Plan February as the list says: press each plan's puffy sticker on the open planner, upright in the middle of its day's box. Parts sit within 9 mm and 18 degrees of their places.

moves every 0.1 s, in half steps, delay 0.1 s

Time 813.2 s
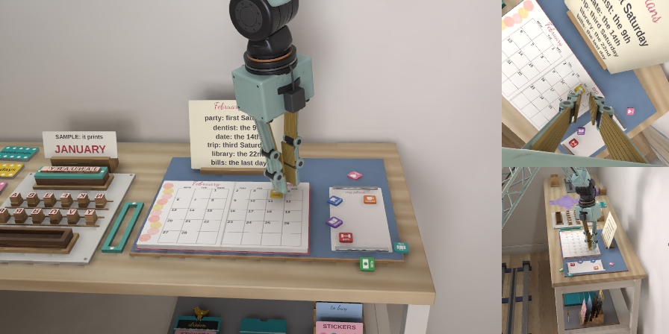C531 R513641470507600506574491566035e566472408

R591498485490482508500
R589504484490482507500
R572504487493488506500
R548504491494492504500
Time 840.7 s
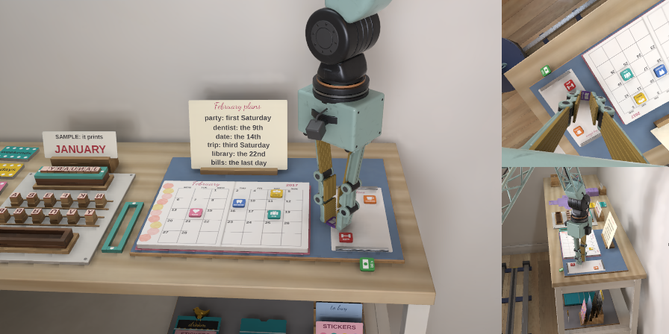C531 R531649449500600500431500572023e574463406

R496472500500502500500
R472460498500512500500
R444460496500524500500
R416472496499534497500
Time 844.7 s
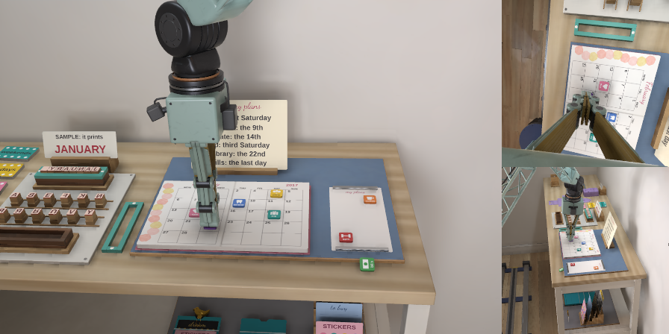C531 R473645446500599489509511599000e548487400

R502510501499500502500
hold
hold
R500494500
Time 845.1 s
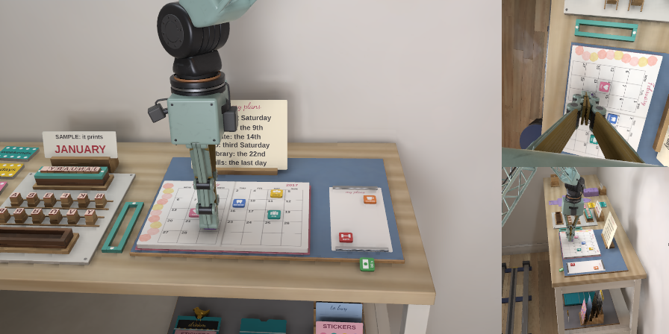C531 R473646446499599488509512599000e548488401

R505482498500498500540
R527474488506484501540
R555474477513464501540
R581480463519446502540
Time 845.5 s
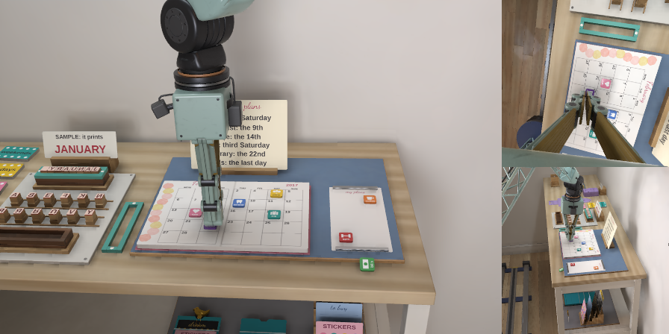C531 R479642444499600492497508600016e551480397

R600488456522434499528
R608492453525428494500
R606494452525428489500
R595496456521436488500
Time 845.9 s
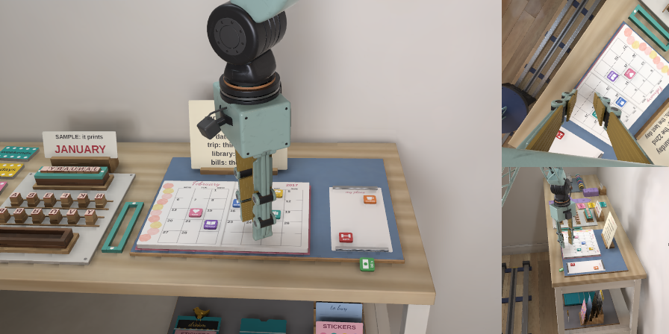C531 R497640435499600507455493589044e558465389

R583498464519444487500
R574500468518450484500
R564502472514458484500
R555502477511466485500
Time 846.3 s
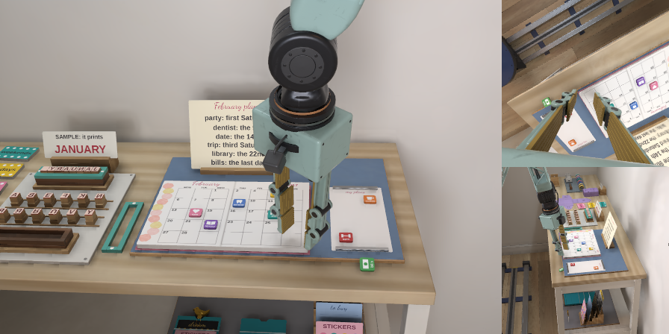C531 R516640427500598522421486560044e563453379

R551504480511468485500
R550502477511468485500
R553504476511468485500
R557508478511468485500
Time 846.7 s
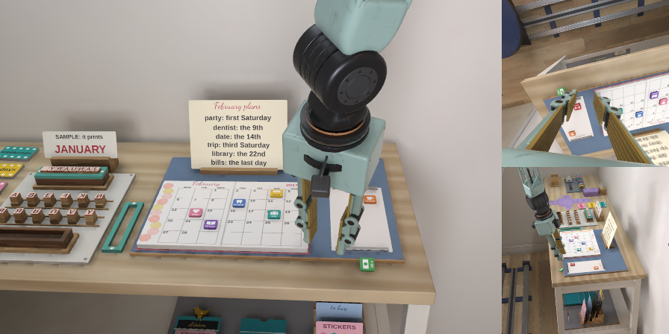C531 R527640422502595530408490538044e563450374

R555512477511466485500
R553512476512468484500
R548510478509472485500
R539510483508476488500
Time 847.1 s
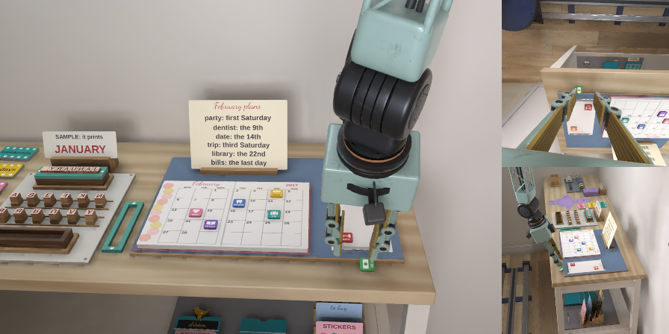C531 R537642417503592538401496515044e561450371

R526516497504486491500
R510520502
R501516507
hold
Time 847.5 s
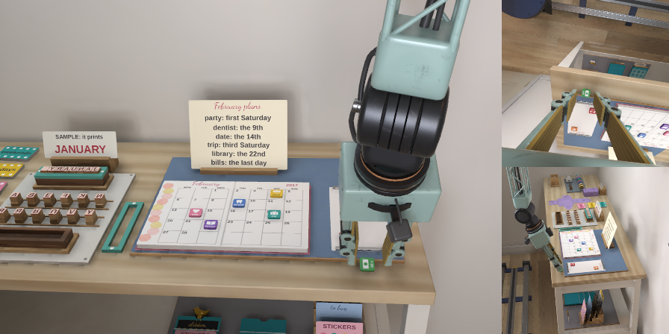C531 R541646417504592540400500509044e559452372

R500502500
hold
hold
hold
